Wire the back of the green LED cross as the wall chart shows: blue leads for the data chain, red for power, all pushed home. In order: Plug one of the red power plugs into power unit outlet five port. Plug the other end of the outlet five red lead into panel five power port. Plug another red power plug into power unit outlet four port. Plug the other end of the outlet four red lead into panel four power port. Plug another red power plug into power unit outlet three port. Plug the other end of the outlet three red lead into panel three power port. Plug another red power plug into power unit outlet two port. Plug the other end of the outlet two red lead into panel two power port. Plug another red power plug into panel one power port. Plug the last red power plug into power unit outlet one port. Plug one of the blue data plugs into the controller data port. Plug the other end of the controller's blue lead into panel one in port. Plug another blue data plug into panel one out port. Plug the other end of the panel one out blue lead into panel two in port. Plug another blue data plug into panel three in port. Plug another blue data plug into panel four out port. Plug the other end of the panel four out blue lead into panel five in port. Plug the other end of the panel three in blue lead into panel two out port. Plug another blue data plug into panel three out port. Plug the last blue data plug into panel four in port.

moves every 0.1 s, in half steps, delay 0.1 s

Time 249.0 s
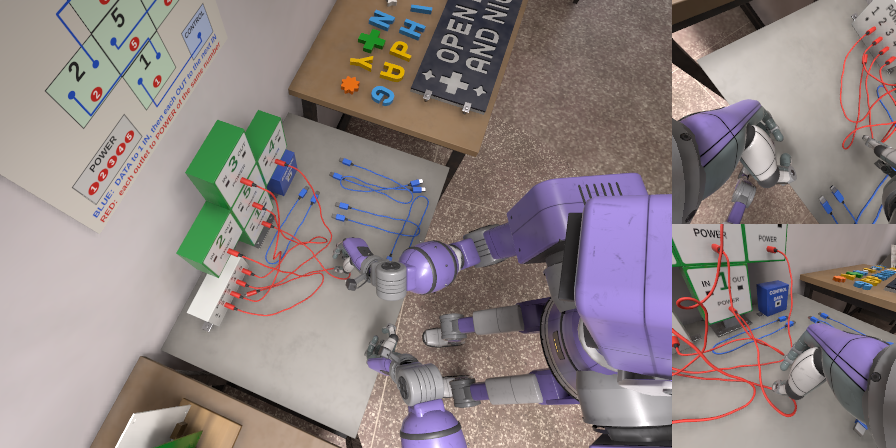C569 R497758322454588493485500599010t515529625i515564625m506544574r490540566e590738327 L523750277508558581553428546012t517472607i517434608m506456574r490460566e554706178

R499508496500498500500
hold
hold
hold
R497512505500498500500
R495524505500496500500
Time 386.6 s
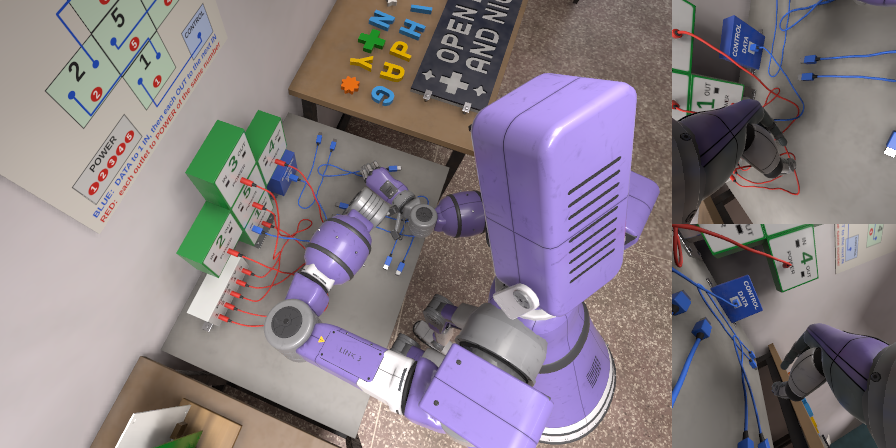C569 R523754389483561578426440531013t515527624i515567626m506543574r490540566e623729352 L500747327496582443561457433013t515473624i515434625m507457574r490460566e479688272

B491471454
B490471456
B492475461
B494483473
L498502498 B498492486
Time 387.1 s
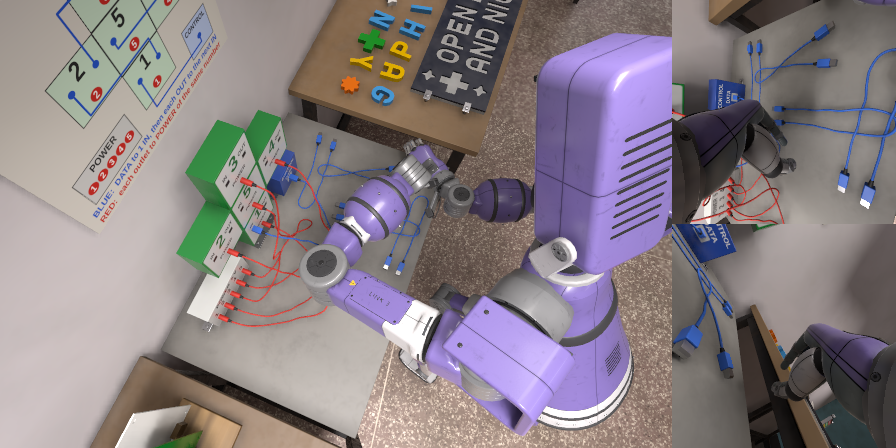C569 R554754406495561579432440542013t515527624i515567626m506543574r490540566e647729354 L522747349487582445551458425013t515473624i515434625m507457574r490460566e492688297

hold
hold
hold
hold
hold
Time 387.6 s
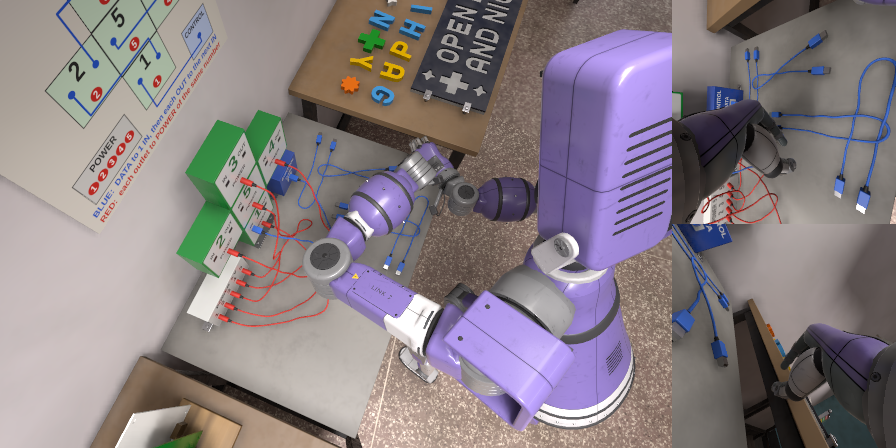C569 R556754407496561579433440543013t515527624i515567626m506543574r490540566e650729354 L523747350486582445550458424013t515473624i515434625m507457574r490460566e494688300

hold
R485504497496512493500 L482504500504500491500
R470508492493526483500 L464510501509500482500
R450510486489538474500 L443516501511498471500
R443512483484544471500e352532467 L433520501512498467500
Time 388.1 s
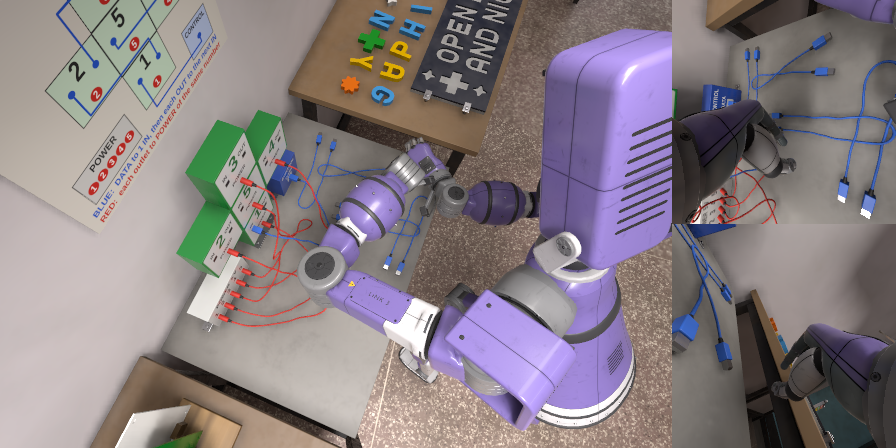C569 R553755406511563577434447553013t515527624i515567626m506543574r490540566e643733352 L519749350493585448546456423013t515473624i515434625m507457574r490460566e492689296

R440514484480548471500e340512487 L429522502513496465500
R438514486478550470500e335492492 L427522503513496463500
R438514488474548473500 L425522501511496461500
R440514488472546475500e343454493 L427522503511496463500
R444516487471546477500e353434511 L429524502509496464500
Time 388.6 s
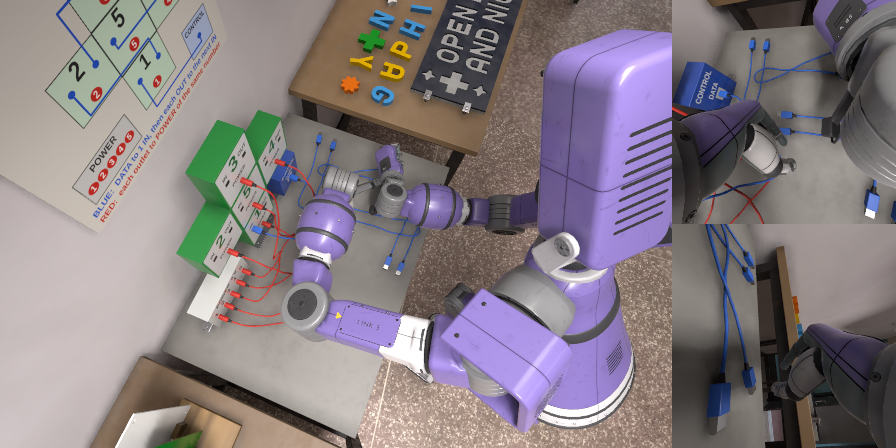C569 R539759401556567549454475585013t515527624i515567626m506543574r490540566e603734346 L502754351524587457533451419013t515473624i515434625m507457574r490460566e485690280

R451514490472540481500e368418523 L435522503507496466500
R464510493477530486500e400424520 L451518502505496474500
R475506497484522493500e429438514 L467512500503498483500
R491506498e467472509 L486506501
R498500498498502500500e491492504 L496500501
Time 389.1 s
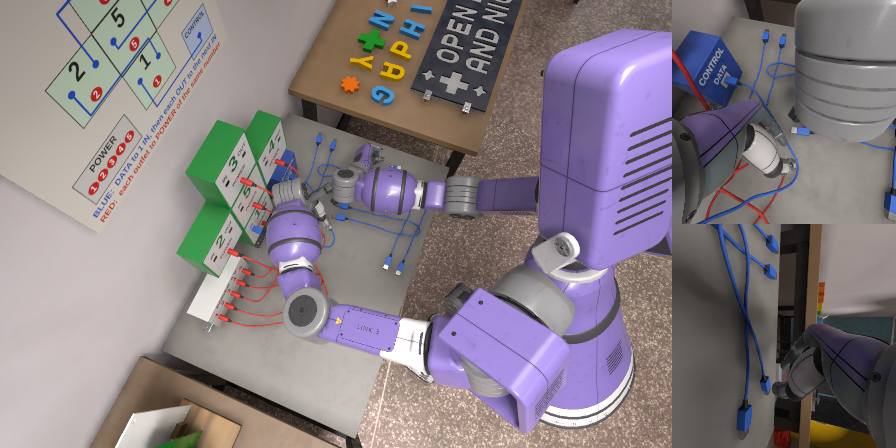C569 R530762398575564517479497598013t515527624i515567626m506543574r490540566e572716350 L489759352545580461523448418013t515473624i515434625m507457574r490460566e486693278

Re500500502
R500502502500500500500 L500502500500498500500
R500502502
L500500500
hold
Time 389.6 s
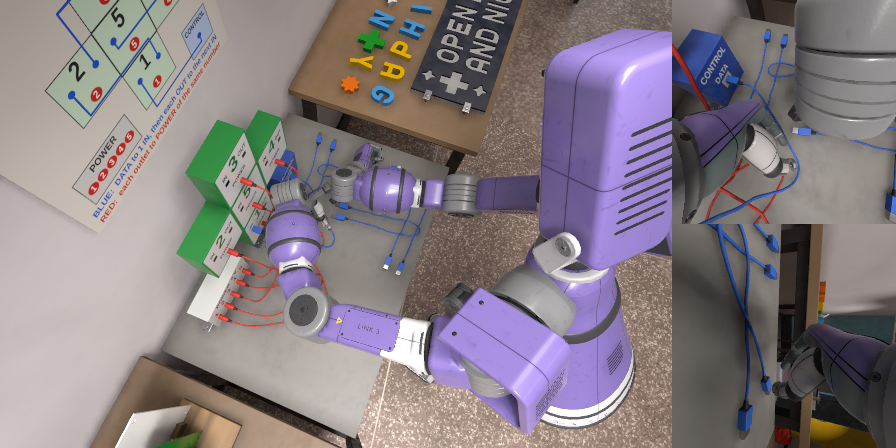C569 R530762398575564517479498598013t515527624i515567626m506543574r490540566e571714350 L489759352546580462523448418013t515473624i515434625m507457574r490460566e486693278

hold
R509508502500504500500
R520522506498508500500e506502511
R530530508498512498500e510504518
R533532510500512498500e510504518
R526526507500508500500e511502514
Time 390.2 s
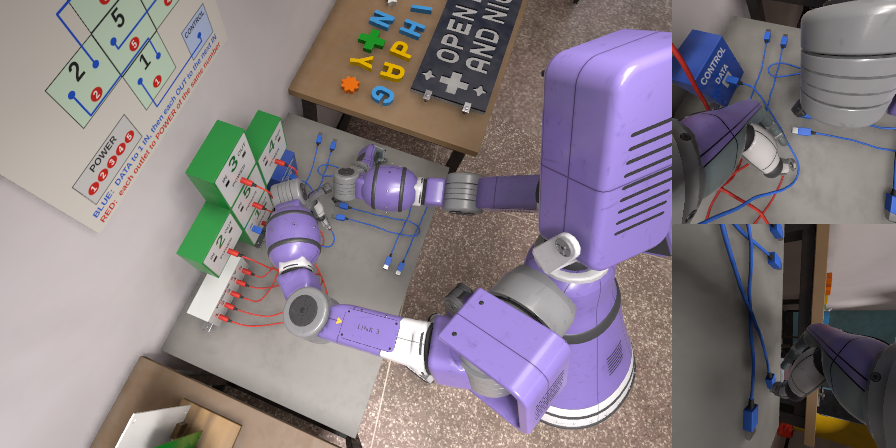C569 R534765399576564513484499599013t515527624i515567626m506543574r490540566e572715352 L489759352545581462523448418013t515473624i515434625m507457574r490460566e486693278

R515520505e510502508
R509514502e505502505
hold
hold
hold
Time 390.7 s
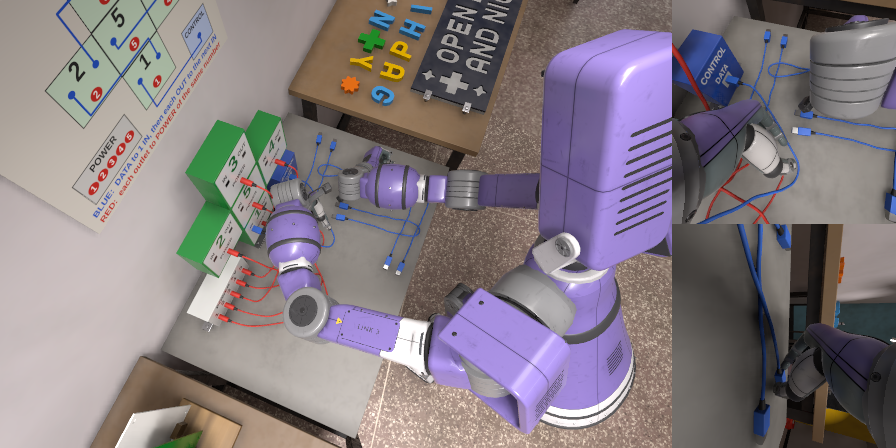C569 R537770400576564510488498599012t514528624i515567626m506543574r490540566e574715354 L489759352545581462523448418013t515473624i515434625m507457574r490460566e486693278

Rt502500500i500498500
Rt501505500i500494500
hold
Ri501493500
Rt501505500i501492499
Rt501505500i501491499
Ri502490499
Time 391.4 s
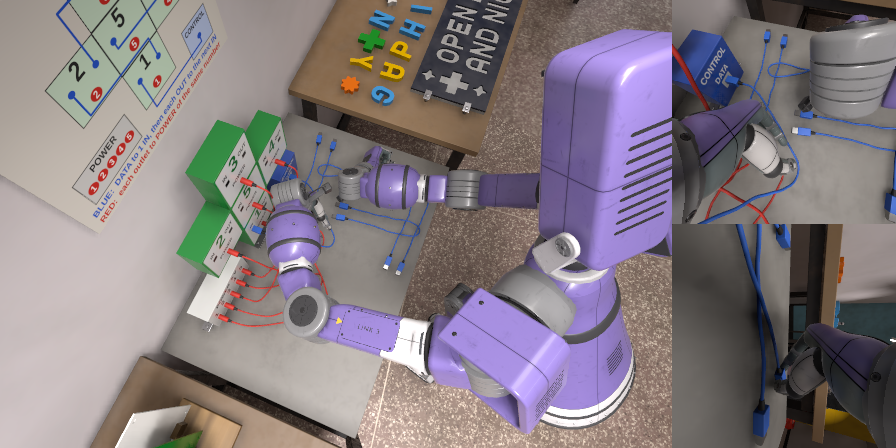C569 R537770400576564510488498599006t514532624i515563627m506543574r490540566e574715354 L489759352545581462523448418013t515473624i515434625m507457574r490460566e486693278

Rt501502499i501494498
Rt501510496i502487495m500500499r500500499
Rt503518494i504480492m500500497r500500497
Rt503522492i505476490
Rt502520492m500500497r500500497
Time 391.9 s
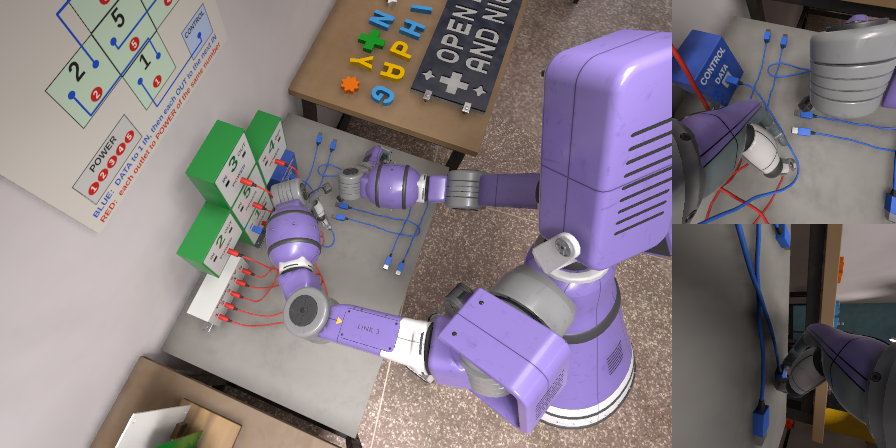C569 R538770400576564511488498599002t515535624i515560626m506544573r490540564e574716354 L489759352545581462523448418013t515473624i515434625m507457574r490460566e486693278

Rm500500497r500500497
R500492498m500500497
R496474499m500500497r500500497e507498513
R490456502500496502500t503517494i504480492m500500497r500501497e512494528 L505500503502502500500
R487448507499492504500t502511497i503487496m500500497e518494537 L512502510506506499500
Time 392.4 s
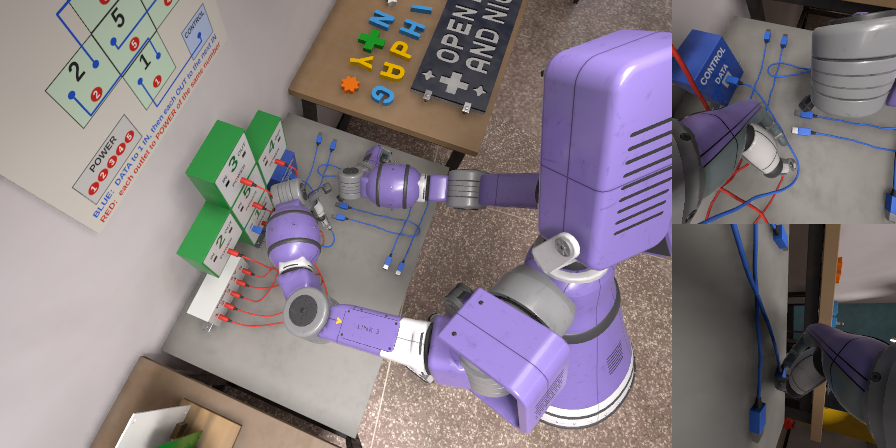C569 R537768400576564510488499599001t514535624i515559626m506544568r490540560e575716356 L489759352545580462523448418013t515473624i515434625m507457574r490460566e486693278

R483452516496480509500t501510497i502488496m500500497r500501498e531502541 L529502523512512498500
R479460529491466516500t501512496i501485495m500500497r500501498 L548500537520520498500
R477470537487454519500t502515495i502483494 L563498550525526495500
R478474541484448522500t503517494i503482493m500501498r500501499 L570500555527530492500
R476478544482446522500t503519493i504480492 L571502557529532490500
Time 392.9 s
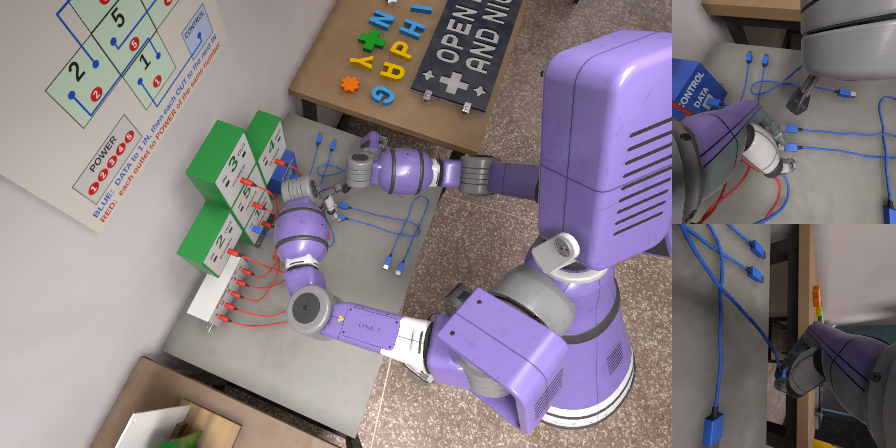C569 R532757406565573523465501594002t514534624i516559626m507544564r490542556e584717366 L498759359542584467510459409013t515473624i515434625m507457574r490460566e488696281

R475478548480444520500t503521492i503478490 L573502559530532488500
R475478548477446517500 L571502559528532486500e533518544
R473476550477446517500i499478490 L571502559527532484500
R473478550474448513500t507520493 L569502559525532483500
R475482548474450511500t510520493 L566504556523532481500
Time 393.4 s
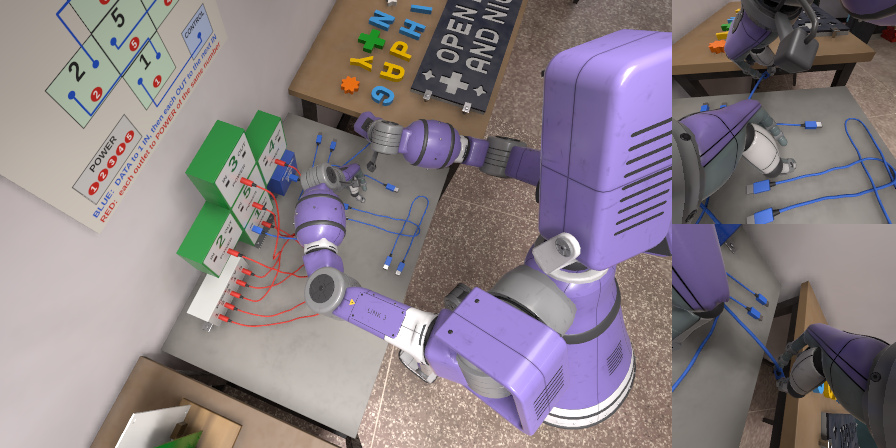C569 R524751418536587534424507564000t510536623i522557626m506545563r490543556e599715378 L517759375544587476479484404013t515473624i515434625m507457574r490460566e497702292

R478482541477458509500i504480492 L556502546519528484500
R484488532485468507500 L541502532514520487500
R491494518491482504500 L522500518507510493500
R497498507
Rt501519493i502482493r500501500 L500500500500502500500
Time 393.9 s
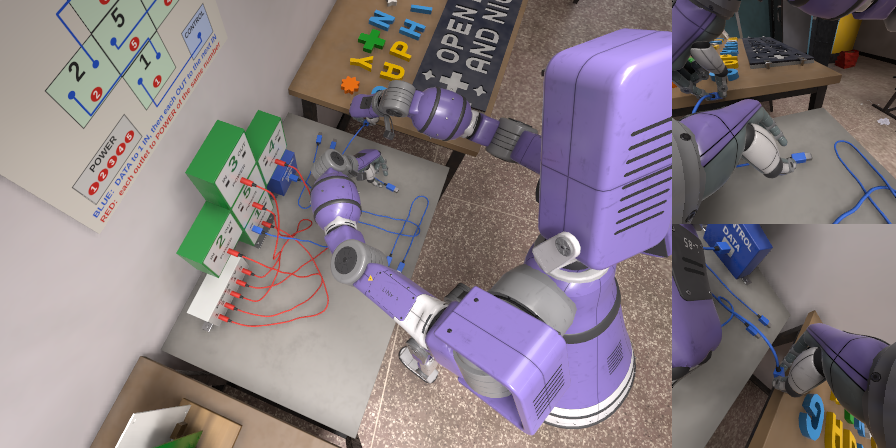C569 R519748427521594528407510534002t517534624i517558626m507545563r490543556e602709385 L530760386550584479458502409013t515473624i515434625m507457574r490460566e509703306

Rt500512496i500488496
Rt500510497i500490497
hold
hold
hold
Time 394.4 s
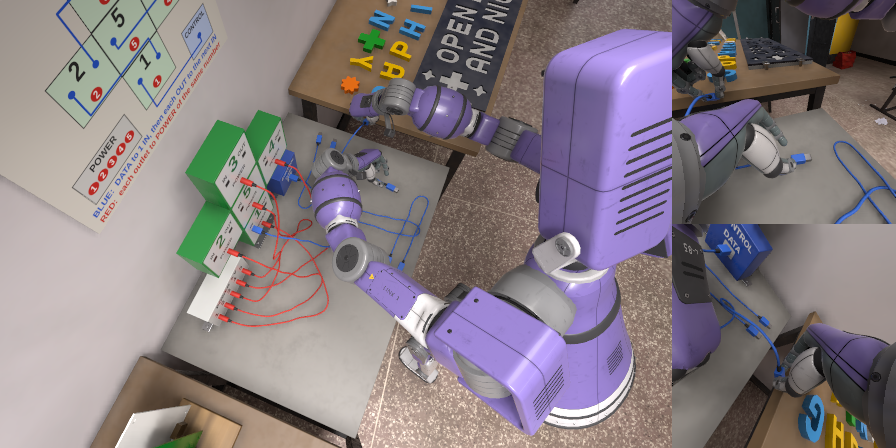C569 R519748427520594528406510534003t517534624i516559626m507545563r490543556e602709385 L530759386550584478457502410013t515473624i515434625m507457574r490460566e509703307

L498502500
hold
hold
L502502500
L508516500500508502500
L518532500500516502500
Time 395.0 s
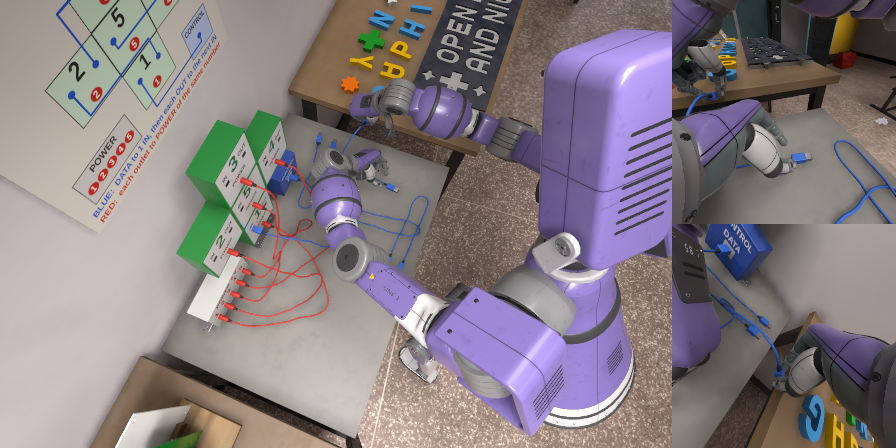C569 R519748427520594528406510534003t517534624i516559626m507545563r490543556e602709385 L530760386550584478457502410013t515473624i515434625m507457574r490460566e510703307

L523538502500520502500
L522536500500516502500
Rt499510497 L518528496
L509520494
L503512495500502500500
